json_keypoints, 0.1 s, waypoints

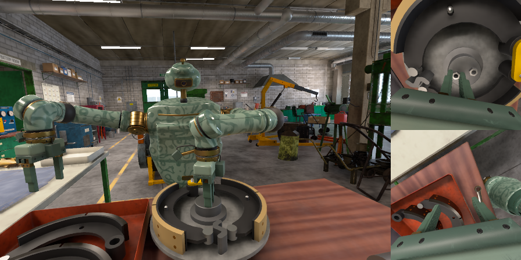R 510 -413 153, -1 -1 -100, -99 14 1, 74. L 571 63 92, 1 1 -100, -93 35 0, 16. Base. Camera 1040 13 358, -99 4 -14, 5 100 -4
{"right": {"points": [510.8, -412.4, 273.0, 556.7, -420.0, 152.8, 463.3, -406.6, 153.3]}, "left": {"points": [570.0, 62.5, 212.5, 554.2, 69.7, 92.4, 587.6, 57.0, 92.6]}, "base": [0.0, 0.0, 0.000]}

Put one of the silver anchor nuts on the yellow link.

{"right": {"points": [509.3, -411.0, 273.1, 556.8, -419.5, 153.6, 463.4, -406.1, 152.7]}, "left": {"points": [564.9, 62.8, 232.5, 556.6, 67.2, 112.4, 575.3, 60.1, 112.6]}, "base": [-0.1, -0.2, 0.000]}
